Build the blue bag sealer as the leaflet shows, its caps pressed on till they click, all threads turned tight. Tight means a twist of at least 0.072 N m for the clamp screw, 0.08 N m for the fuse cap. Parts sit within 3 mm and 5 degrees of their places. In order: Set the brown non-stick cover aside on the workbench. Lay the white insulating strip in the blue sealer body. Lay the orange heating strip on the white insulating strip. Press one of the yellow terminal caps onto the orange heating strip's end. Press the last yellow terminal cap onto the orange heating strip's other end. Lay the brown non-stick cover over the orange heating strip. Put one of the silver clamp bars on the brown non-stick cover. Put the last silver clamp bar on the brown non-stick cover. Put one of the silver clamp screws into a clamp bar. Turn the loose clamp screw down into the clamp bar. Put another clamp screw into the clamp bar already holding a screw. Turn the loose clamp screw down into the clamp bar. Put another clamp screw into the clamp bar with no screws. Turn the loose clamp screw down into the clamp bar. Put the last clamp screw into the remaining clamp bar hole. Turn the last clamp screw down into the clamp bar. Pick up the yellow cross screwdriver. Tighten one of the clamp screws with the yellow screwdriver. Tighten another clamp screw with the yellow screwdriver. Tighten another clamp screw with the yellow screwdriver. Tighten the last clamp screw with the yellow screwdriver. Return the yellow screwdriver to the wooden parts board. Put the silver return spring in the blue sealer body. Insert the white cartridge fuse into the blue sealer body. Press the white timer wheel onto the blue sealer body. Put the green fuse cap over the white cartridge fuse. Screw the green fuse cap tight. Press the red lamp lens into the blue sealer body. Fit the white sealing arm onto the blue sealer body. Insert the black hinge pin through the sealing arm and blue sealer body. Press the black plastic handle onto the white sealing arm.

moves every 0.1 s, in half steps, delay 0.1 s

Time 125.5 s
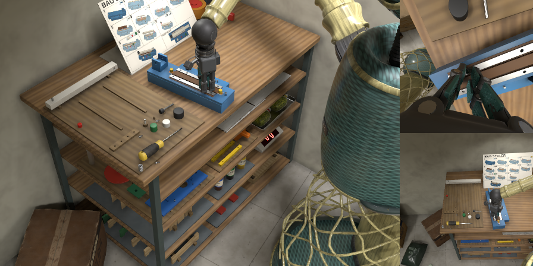C544 R507795619504600502471499596014e576684699

R500500498500502500485
hold
hold
hold
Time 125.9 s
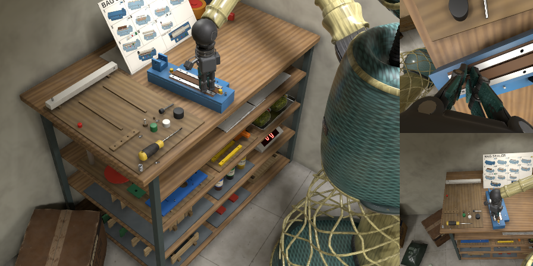C544 R507795619504600502471499596008e576684699

hold
R500500498500508500500e500504502
R500500498500518500500e498502500
R499500496500542500500
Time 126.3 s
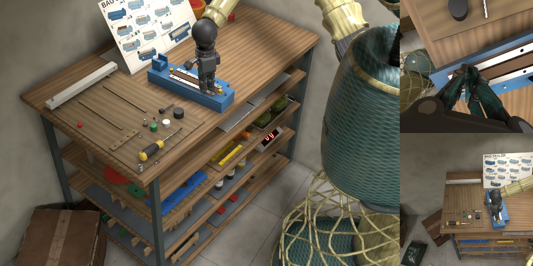C544 R507795619504600502473499596007e576684699

R500500494500568500500e498488491
R498500491500588500500
R498500491500600500500e499480487
R496500493500604500500e498478485
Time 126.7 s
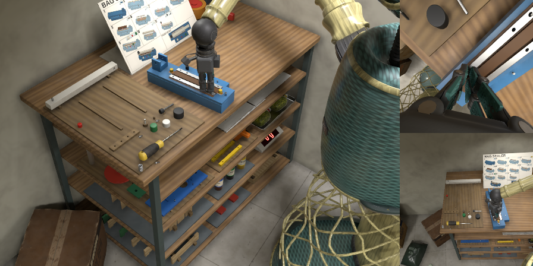C544 R507795618504600500519500598007e576682697

R495500495500606500500e498474483
R493500494500606500500e497470479
R493500496502606499500e494464474
R492500498500606498500e495462472
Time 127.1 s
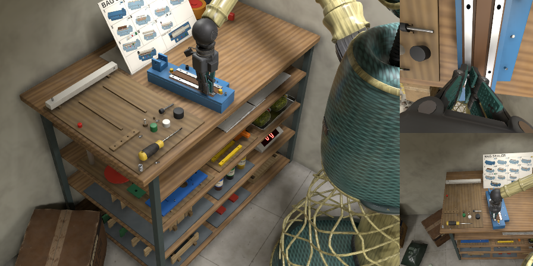C544 R506795616502600496582501557007e576676694

R492500500500606500500e496458468
R494500500502606500500e493452461
R493500502502606499500
R493500504502606499500e489446448
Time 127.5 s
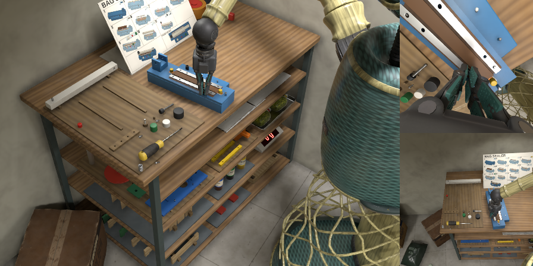C544 R504795616498600496596501472007e575664685

R495500505502608500500
R496500507500606500500e486440434
R498500508500606498500e483440428
R500500508502610499500e480440416
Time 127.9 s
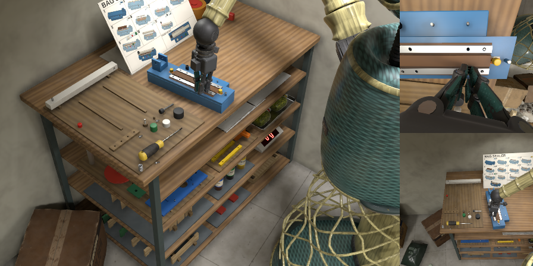C544 R503796617495600497556501417007e573655675

R502500509502612499500e479436404
R504500507502614499500e475438395
R504500507502616499500
R507500506502618499500e473450386
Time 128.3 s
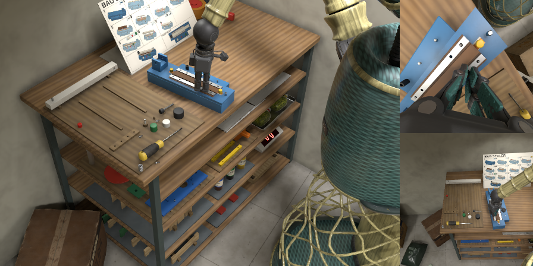C544 R503796618494600501477500403007e569643657

R509500504502618499500e473458388
R510500502502616499500e476468393
R510502501502616500500
R511502499500616500500
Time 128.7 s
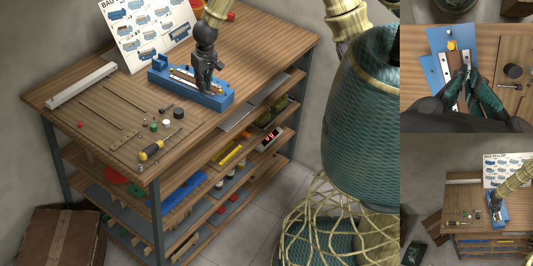C544 R504796620498600505411500455007e564634635

R509502496500618500500e477486412
R510502494500618498500e479492418
R508502494500612498500e480496425
R506502493500600498500e483498436
